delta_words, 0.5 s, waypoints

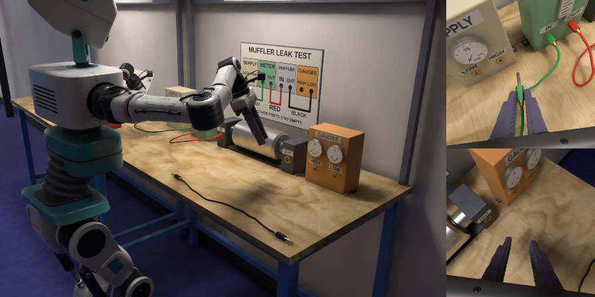R 132 417 1281, 44 90 -1, -26 11 -96, 36. L -308 490 1839, 46 85 24, 35 7 -94, 16. Base. Camera 585, 0 33 94, 100 0 0

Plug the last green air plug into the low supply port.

R down 1 ccw 1 L left 15 down 25 away 85 tipaway 1 ccw 17 close 16 B499500500
